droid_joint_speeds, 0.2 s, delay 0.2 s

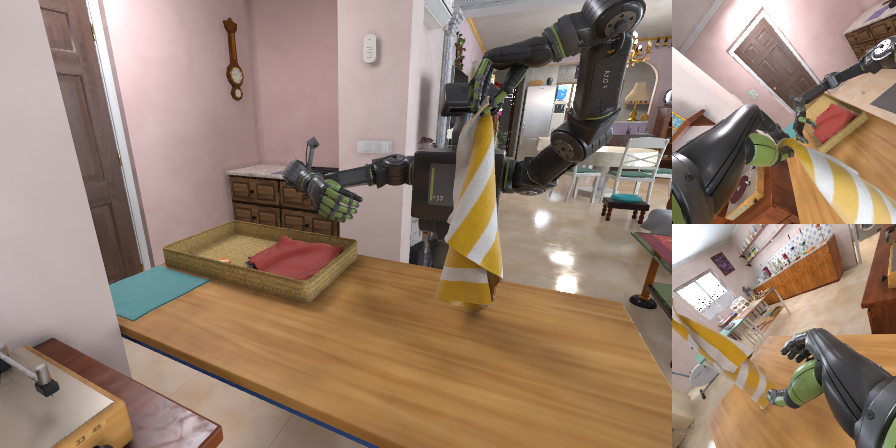R joints 68 61 -52 93 131 -53 28, 509 -176 1091, -25 91 -34, 96 27 -1, 60, tips 15 9 125, 21 84 125, 4 84 125, -12 85 121, -28 87 109. L joints 115 15 -48 30 122 -106 -52, 506 90 1311, 1 -43 -90, 15 89 -42, 0, tips 14 -39 126, 21 -50 126, 8 -50 127, -13 -47 122, -27 -49 110. Torso joints 347. Base. Camera 1251 157 1295, -84 -44 -31, -46 89 -1

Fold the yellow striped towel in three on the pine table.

[0.00, 0.00, 0.00, 0.00, 0.00, 0.00, 0.00, 0.38, 0.000, 0.000, 0.000, 0.000, 0.000, 0.000, 0.000, 0.000, 0.000, 0.000, 0.000, 0.000, 0.000, 0.000, 0.000, 0.00, 0.00, 0.00, -0.01, 0.00, 0.00, -0.01, 1.00, 0.000, 0.000, 0.000, 0.000, 0.000, 0.000, 0.000, 0.000, 0.000, 0.000, 0.000, 0.000, 0.000, 0.000, 0.000, 0.000, 0.000, 0.000, 0.00]
